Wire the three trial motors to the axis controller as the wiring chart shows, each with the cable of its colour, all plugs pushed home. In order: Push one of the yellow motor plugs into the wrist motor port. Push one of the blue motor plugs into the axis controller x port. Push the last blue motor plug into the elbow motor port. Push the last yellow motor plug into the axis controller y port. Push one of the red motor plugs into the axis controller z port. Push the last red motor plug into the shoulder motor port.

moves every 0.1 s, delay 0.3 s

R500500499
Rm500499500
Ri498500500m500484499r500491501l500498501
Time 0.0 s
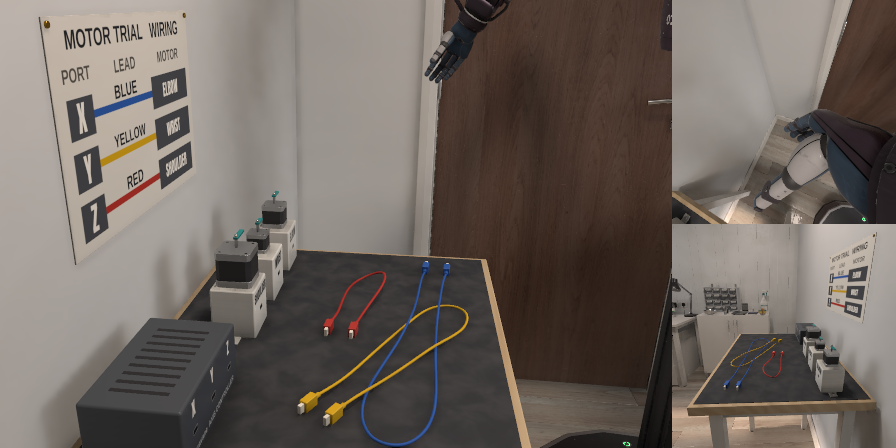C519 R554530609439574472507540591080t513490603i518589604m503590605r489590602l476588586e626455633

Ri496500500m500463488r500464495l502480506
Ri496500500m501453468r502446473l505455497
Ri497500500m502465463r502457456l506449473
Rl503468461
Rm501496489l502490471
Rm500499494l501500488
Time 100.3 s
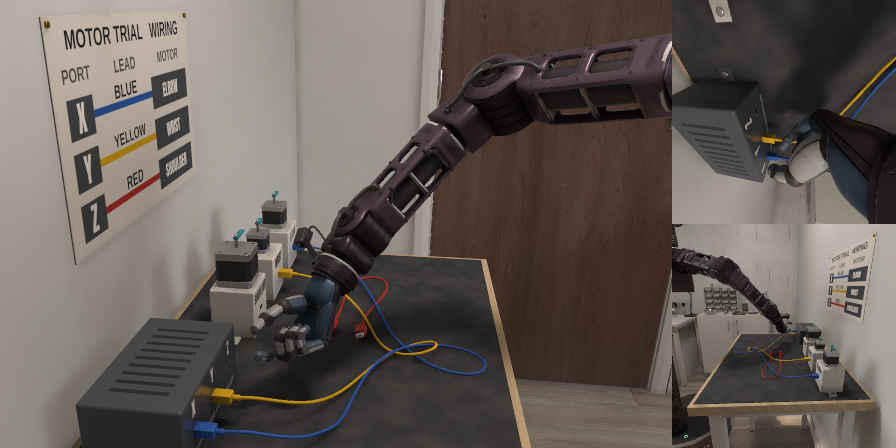C519 R480594422424505435512599493012t512522604i513557606m506536562r492533555l482533550e558524464

hold
hold
R501499499
B499499500
B495496503
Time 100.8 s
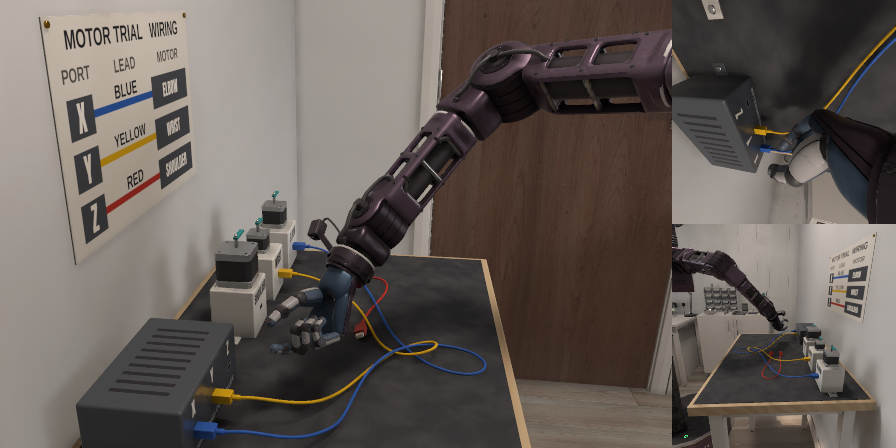C519 R483591421424505435512599493012t512522604i513557606m506536562r492533555l482533550e561520468

B488488510
B479480516
B470472522
B464466526
B460461530
B456457533
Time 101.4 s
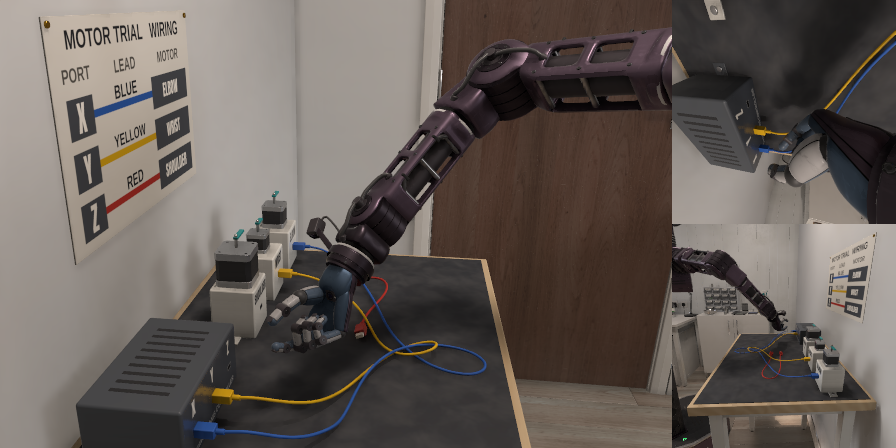C519 R484591422426505433513599494012t512522604i513557606m506536562r492533555l482533550e560520472

B455455534
B456456534
B457458533
B461463529
B467469524
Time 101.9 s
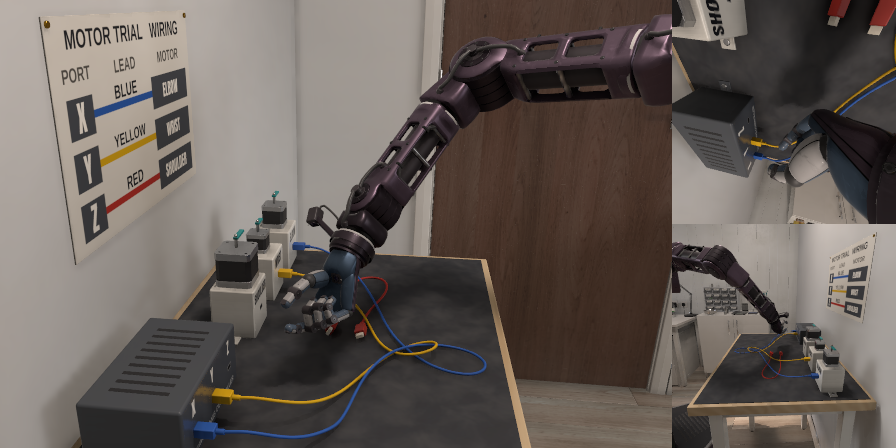C519 R487591435435505425513599495012t512522604i513557606m506536562r492533555l482533550e557520492

B474475519
B482483514
B491491507
hold
hold
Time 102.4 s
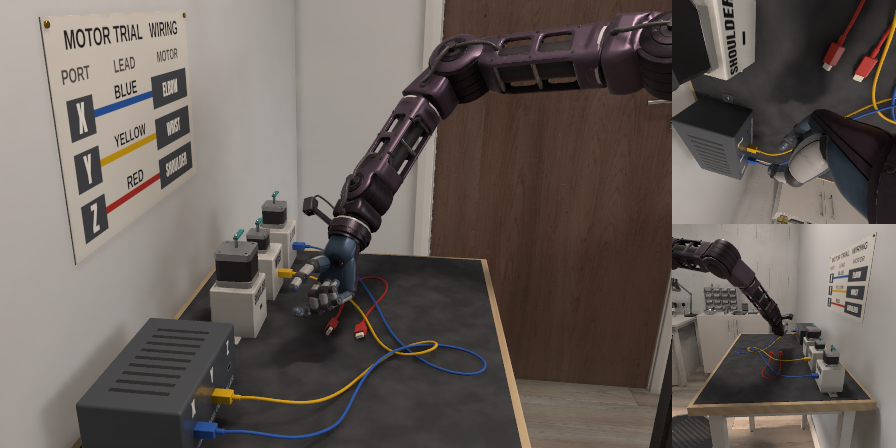C519 R489591446443504418513599496012t512522604i513557606m506536562r492533555l482533550e552520509

hold
hold
hold
hold
hold
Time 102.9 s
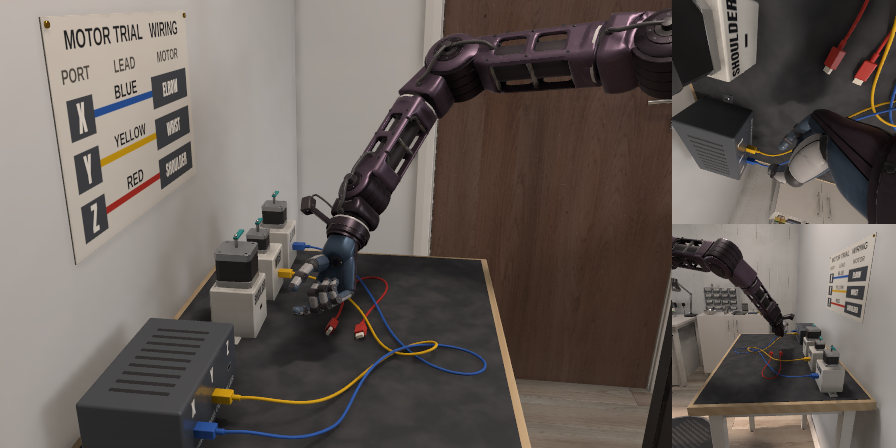C519 R488591446444505417514599496012t512522604i513557606m506536562r492533555l482533550e551520511

hold
hold
hold
Re502504501
hold
